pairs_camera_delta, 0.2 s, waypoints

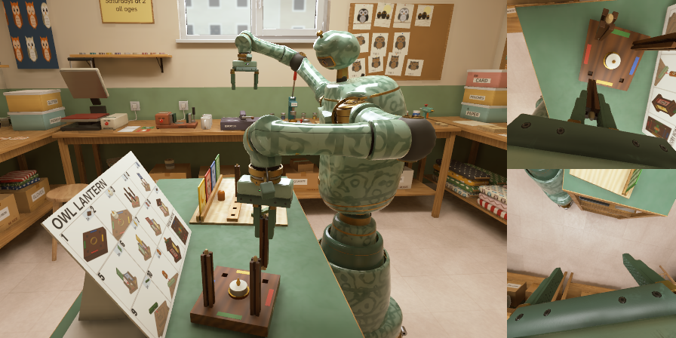R -43 -400 1491, -1 95 30, -88 14 -46, 110. L 24 137 667, -1 95 32, -97 -8 22, 17. Base. Camera 481, 0 -95 -31

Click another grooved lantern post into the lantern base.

R: position x=+0 y=+0 z=+1 | L: position x=+2 y=+18 z=-8 rotation rx=-0.5 ry=+0.1 rz=-0.1 grip=-17 | base forward=+0 left=+0 turn_left=+0.0
